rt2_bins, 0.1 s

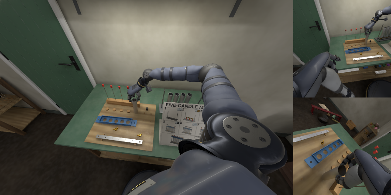R 546 -238 161, 1 0 -100, 41 91 0, 16, tips 15 25 124, 16 68 125, 7 45 63, -10 43 56, -22 42 51. L 401 341 332, -25 -43 -87, -87 50 0, 72, tips 15 12 123, 16 -105 124, 6 -43 74, -10 -40 66, -22 -39 60. Base. Head -35 47. Camera 115 -46 689, 56 -39 -73, -57 -82 0

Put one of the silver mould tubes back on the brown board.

0 128 128 126 128 128 128 253 128 128 128 128 128 128 128 128 128 128 128 128 128 128 128 128 128 128 128 128 128 65 128 128 128 128 128 128 128 128 128 128 128 128 128 128 128 128 128 128 128 128
